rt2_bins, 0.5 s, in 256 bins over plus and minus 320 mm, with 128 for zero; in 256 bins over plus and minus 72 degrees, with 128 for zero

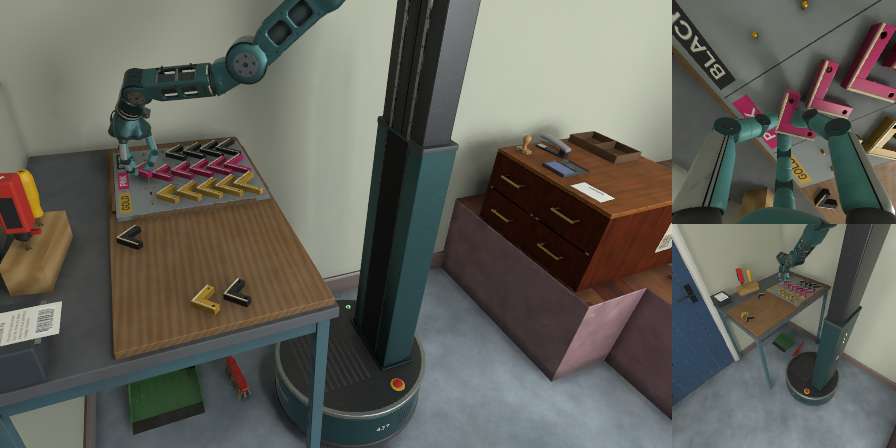R 576 -242 923, 0 0 -100, -50 87 0, 16, tips 0 -16 151, 14 8 152, -13 8 152. Base. Camera 559 945 1487, -37 -75 -55, -91 40 6

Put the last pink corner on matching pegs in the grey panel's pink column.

0 128 128 128 128 128 128 253 128 128 128 128 128 128 128 128 128 128 128 128
